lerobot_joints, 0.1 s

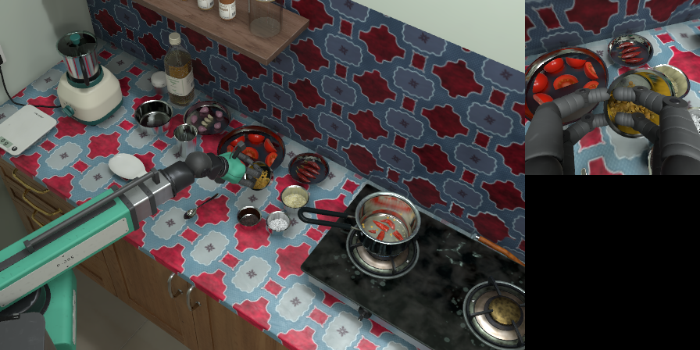R joints 60 41 41 0 -41 90, 419 -648 899, 37 -65 -66, -87 -49 0, 2, tips 18 -10 130, 18 8 130, -18 10 132, -18 -9 131. Torso joints 732. Camera -875 -470 2481, 62 -10 -78, -16 -99 0
{"j1.pos": 60.4, "j2.pos": 40.6, "j3.pos": 40.6, "j4.pos": 0.1, "j5.pos": -41.4, "j6.pos": 90.1, "grip.pos": 2, "thumb_x.pos": 18.0, "thumb_y.pos": -9.6, "thumb_z.pos": 130.2, "index_x.pos": 18.4, "index_y.pos": 8.5, "index_z.pos": 130.2, "middle_x.pos": -18.4, "middle_y.pos": 10.0, "middle_z.pos": 131.6, "ring_x.pos": -18.4, "ring_y.pos": -8.9, "ring_z.pos": 130.9, "t1.pos": 732.1}

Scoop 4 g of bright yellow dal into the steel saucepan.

{"j1.pos": 60.3, "j2.pos": 53.8, "j3.pos": 53.9, "j4.pos": -0.2, "j5.pos": -50.4, "j6.pos": 90.1, "grip.pos": 0, "thumb_x.pos": 18.0, "thumb_y.pos": -2.6, "thumb_z.pos": 125.8, "index_x.pos": 18.4, "index_y.pos": -3.2, "index_z.pos": 123.6, "middle_x.pos": -18.4, "middle_y.pos": -3.8, "middle_z.pos": 123.1, "ring_x.pos": -18.4, "ring_y.pos": 4.7, "ring_z.pos": 122.8, "t1.pos": 732.1}
